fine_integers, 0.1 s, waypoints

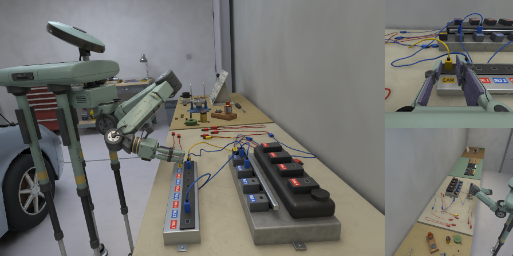R 653 -204 84, 91 27 -31, 28 -96 1, 31. Base. Camera 977 -1020 447, -29 91 -29, 96 28 -8
65310,-20374,8358,-23922,-3534,-17404,3096,0,0,0

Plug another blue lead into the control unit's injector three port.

62332,-21339,12944,-25313,-4466,-14966,3097,-27,30,1
